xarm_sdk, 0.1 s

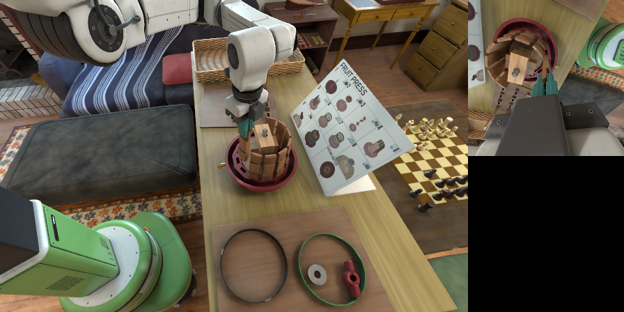R 575 -141 265, 0 0 -100, -100 -7 0, 8. Base. Camera 330 -452 705, 32 48 -82, 82 -57 -1
arm.set_servo_cartesian([574.7, -140.5, 265.3, 180.0, 0.1, -85.8])
arm.set_gripper_position(70)
base.move(0.0, 0.0, 0.0)

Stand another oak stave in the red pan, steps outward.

arm.set_servo_cartesian([574.8, -140.5, 222.0, 180.1, 0.0, -85.9])
arm.set_gripper_position(0)
base.move(-0.1, 0.2, 0.0)
